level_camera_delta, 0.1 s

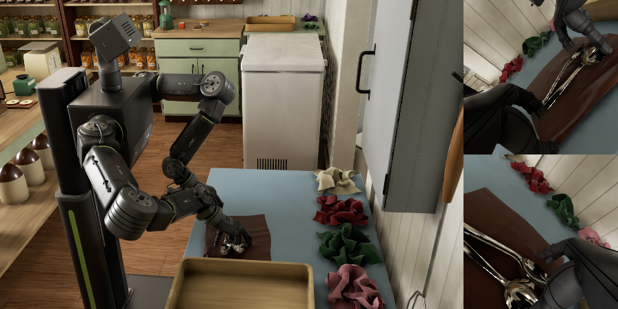R -24 886 1080, 0 100 0, 100 0 1, 81, tips 12 -10 103, 20 88 104, 5 88 105, -8 34 55, -18 33 50. L -100 877 1231, 10 99 -1, -99 10 13, 37, tips 12 -14 104, 20 -64 106, 5 -64 105, -8 -34 56, -18 -33 50. Base. Camera 1675, -1 47 88, 100 3 0

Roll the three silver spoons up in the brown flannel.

R499511499500500499500t500500500i500500500m500500500r500500500l500500500 L500500500500500500501t500500500i500501500m500499500r500500500l500500500 B500500500
